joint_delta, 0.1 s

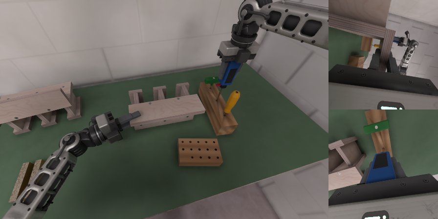R joints 92 34 -94 67 -88 88 24, 562 -236 212, 1 0 -100, 15 -99 0, 42. L joints -9 24 -9 106 -70 45 3, 415 98 139, 51 -86 0, 0 0 100, 18. Torso joints 466. Base. Head 0 50. Camera 117 0 535, 64 1 -77, 1 -100 0

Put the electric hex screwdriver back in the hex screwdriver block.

R500500500499500501500490 L500495502495504501493482 B500500500 E501500
